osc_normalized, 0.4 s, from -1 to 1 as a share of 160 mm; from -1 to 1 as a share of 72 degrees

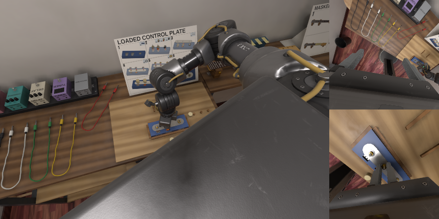R 357 -231 56, 0 0 -100, 70 -72 0, 15. L 577 261 499, 0 0 -100, 0 -100 0, 110. Head -36 60. Camera 105 -39 746, 40 -29 -87, -58 -81 0

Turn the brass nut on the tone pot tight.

[0.000, 0.000, 0.000, -0.001, -0.002, 0.004, 0.46, 0.000, 0.000, 0.000, 0.000, 0.000, 0.000, -1.00, 0.000, 0.000]
